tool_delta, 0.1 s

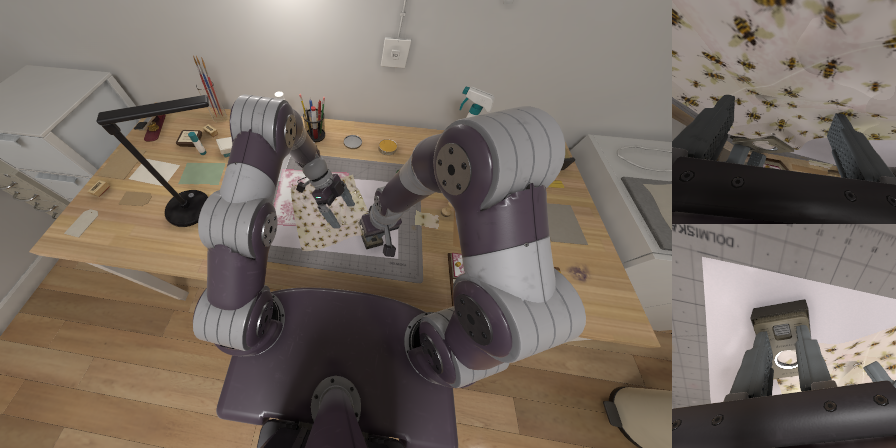R 113 643 332, -4 99 14, -96 0 -28, 26. L 23 662 419, 47 81 -36, 47 11 88, 94. Base. Camera 689, 0 87 50, 100 0 0

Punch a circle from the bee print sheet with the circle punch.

R504500513500500500501 L500500501501500500500 B500500500
